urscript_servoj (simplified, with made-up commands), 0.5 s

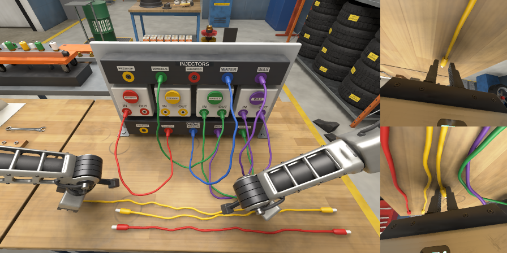R joints 75 32 -128 117 -138 89 -17, 328 -226 15, 27 -46 -85, 86 50 0, 13. L joints 76 53 -124 111 -129 87 -14, 322 363 25, -1 58 -82, -100 -2 0, 25. Torso joints 480. Base. Head 0 46. Camera 120 0 555, 70 0 -72, 0 -100 0
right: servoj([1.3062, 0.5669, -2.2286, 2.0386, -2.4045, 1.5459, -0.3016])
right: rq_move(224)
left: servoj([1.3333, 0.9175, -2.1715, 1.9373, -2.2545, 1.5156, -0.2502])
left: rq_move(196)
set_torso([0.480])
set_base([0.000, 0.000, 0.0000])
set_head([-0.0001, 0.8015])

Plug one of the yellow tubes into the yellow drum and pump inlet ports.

right: servoj([1.3045, 0.5675, -2.2299, 2.0322, -2.4074, 1.5385, -0.3044])
right: rq_move(255)
left: servoj([1.3076, 0.9042, -2.1736, 1.9073, -2.2671, 1.4880, -0.2450])
left: rq_move(254)
set_base([0.000, 0.000, -0.0002])
